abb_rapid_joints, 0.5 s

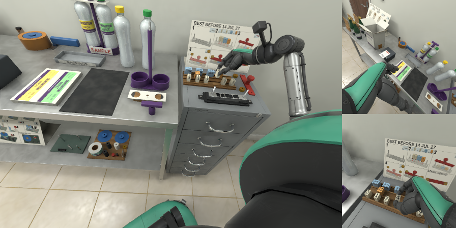R joints 3 47 45 110 64 -82 32, 467 -500 937, 28 45 -85, 85 -53 0, 5, tips 15 34 124, 16 63 125, 7 44 64, -10 41 57, -22 41 52. L joints 105 63 -47 112 93 -89 95, 491 172 1191, 11 -72 -68, -88 -38 27, 96, tips 15 12 123, 21 -106 124, 4 -106 125, -13 -107 122, -28 -104 102. Torso joints 182. Base. Head -31 40. Camera 159 -44 1222, 51 -39 -76, -50 -86 10
T_ROB_R: MoveAbsJ [3.3,46.8,45.3,109.8,64.3,-82.2,31.6], vmax, fine, tool0;
T_ROB_R: g_MoveTo 5.0;
T_ROB_R: Set_thumb [15.1,33.5,124.0];
T_ROB_R: Set_index [15.5,63.0,125.1];
T_ROB_R: Set_middle [6.5,44.0,64.5];
T_ROB_R: Set_ring [-9.6,41.0,57.4];
T_ROB_R: Set_little [-21.6,41.0,51.8];
T_ROB_L: MoveAbsJ [104.6,63.2,-47.5,112.1,92.6,-89.0,95.3], vmax, fine, tool0;
T_ROB_L: g_MoveTo 96.0;
T_ROB_L: Set_thumb [15.0,12.0,123.1];
T_ROB_L: Set_index [21.1,-105.6,124.2];
T_ROB_L: Set_middle [4.0,-106.2,125.3];
T_ROB_L: Set_ring [-12.6,-106.9,121.5];
T_ROB_L: Set_little [-28.1,-104.4,102.2];
Set_torso [181.8];
Set_base [0.0,0.0,0.0];
Set_head [-31.0,40.0];

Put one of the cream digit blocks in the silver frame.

T_ROB_R: MoveAbsJ [-0.7,43.9,49.5,115.0,65.2,-83.7,32.4], vmax, fine, tool0;
T_ROB_R: g_MoveTo 0.0;
T_ROB_R: Set_thumb [17.1,48.9,118.6];
T_ROB_R: Set_index [18.1,46.5,119.3];
T_ROB_R: Set_middle [6.5,45.0,62.5];
T_ROB_R: Set_ring [-10.1,42.7,55.6];
T_ROB_R: Set_little [-21.5,41.7,50.5];
T_ROB_L: MoveAbsJ [104.6,63.2,-47.5,112.2,92.6,-89.0,95.3], vmax, fine, tool0;
Set_base [0.0,0.1,0.0];
Set_head [-30.9,39.9];
